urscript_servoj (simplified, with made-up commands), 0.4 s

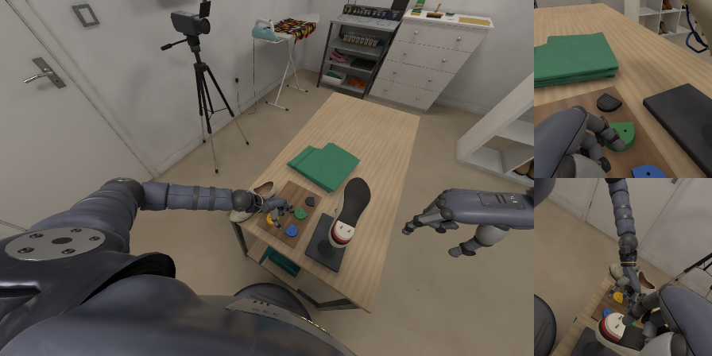R joints 112 84 -104 128 127 -70 -36, 330 -240 382, -17 4 -98, 20 98 1, 44, tips 15 6 125, 15 87 126, 6 44 74, -10 40 66, -22 39 60. L joints 40 46 -84 102 43 -19 57, 424 47 68, -22 -55 -81, -93 37 0, 38, tips 15 -10 125, 15 -82 125, 6 -43 74, -10 -40 66, -22 -39 59. Torso joints 724. Camera 121 24 727, 58 20 -79, 32 -95 0
right: servoj([1.9619, 1.4715, -1.8147, 2.2284, 2.2104, -1.2210, -0.6236])
right: rq_move(139)
right: set_thumb([0.015, 0.006, 0.125])
right: set_index([0.015, 0.087, 0.126])
right: set_middle([0.006, 0.044, 0.074])
right: set_ring([-0.010, 0.040, 0.066])
right: set_little([-0.022, 0.039, 0.060])
left: servoj([0.7004, 0.8040, -1.4655, 1.7845, 0.7472, -0.3366, 0.9960])
left: rq_move(155)
left: set_thumb([0.015, -0.010, 0.125])
left: set_index([0.015, -0.082, 0.125])
left: set_middle([0.006, -0.043, 0.074])
left: set_ring([-0.010, -0.040, 0.066])
left: set_little([-0.022, -0.039, 0.059])
set_torso([0.724])

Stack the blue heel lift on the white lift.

right: set_little([-0.021, 0.039, 0.060])
left: servoj([0.6004, 0.7115, -1.4168, 1.7073, 0.6395, -0.3382, 1.0194])
left: rq_move(152)
left: set_index([0.015, -0.084, 0.125])
left: set_middle([0.006, -0.043, 0.073])
left: set_little([-0.021, -0.039, 0.059])
